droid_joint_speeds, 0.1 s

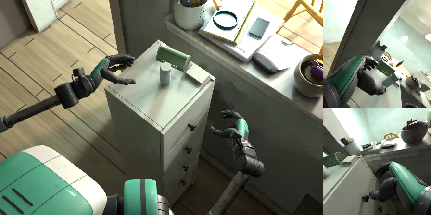R joints -9 15 60 125 65 -80 35, 360 -467 147, 60 60 -53, 71 -71 -1, 53, tips 15 13 124, 24 80 125, 6 80 126, -10 40 66, -21 39 59. L joints 74 22 -71 103 34 -36 121, 500 -187 280, 0 -96 -27, -100 0 0, 69, tips 15 -5 124, 21 -88 126, 3 -89 125, -13 -89 121, -28 -91 109. Torso joints 356. Camera -207 -237 1274, 49 -3 -87, -7 -100 0

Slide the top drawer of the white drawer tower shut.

done
